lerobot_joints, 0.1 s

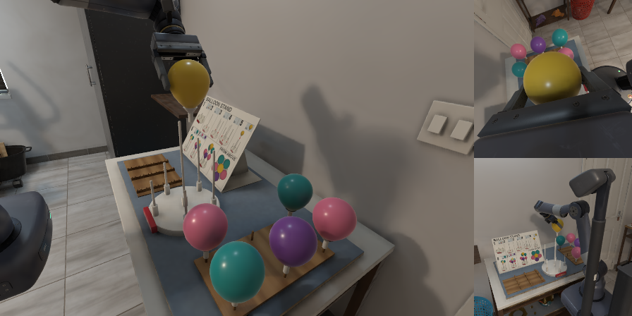R joints -16 29 63 -41 98 103, 532 -13 1255, 2 -67 -74, -100 -2 -1, 98. Torso joints 578. Base. Camera 321 -549 1340, 50 74 -45, 84 -54 5
{"j1.pos": -16.2, "j2.pos": 29.2, "j3.pos": 63.3, "j4.pos": -41.1, "j5.pos": 97.7, "j6.pos": 103.2, "grip.pos": 89, "t1.pos": 578.1, "forward.pos": 0.0, "left.pos": 0.0, "turn_left.pos": 0.0}

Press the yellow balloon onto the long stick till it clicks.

{"j1.pos": -19.2, "j2.pos": 27.0, "j3.pos": 62.6, "j4.pos": -40.9, "j5.pos": 100.4, "j6.pos": 101.4, "grip.pos": 84, "t1.pos": 578.1, "forward.pos": 0.2, "left.pos": 0.0, "turn_left.pos": 0.0}
